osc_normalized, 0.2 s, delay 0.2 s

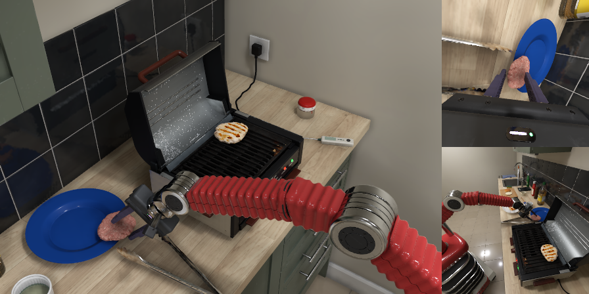R 559 729 949, 39 55 -74, 41 61 67, 52. Camera -361 632 1943, 76 -13 -63, -17 -98 -1

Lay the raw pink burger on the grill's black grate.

[0.000, 0.000, 0.000, 0.000, 0.000, 0.000, 0.18]
